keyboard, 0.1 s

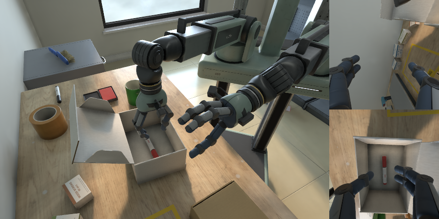R -35 477 440, 3 100 -8, -90 -1 -44, 45, tips 0 -32 146, 12 31 147, -12 31 147. L 57 336 283, -82 25 -51, 19 97 17, 109, tips 0 64 146, 12 -62 147, -12 -62 147. Camera 619, 0 67 75, 100 1 0

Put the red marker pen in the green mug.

R> f8 L> x1
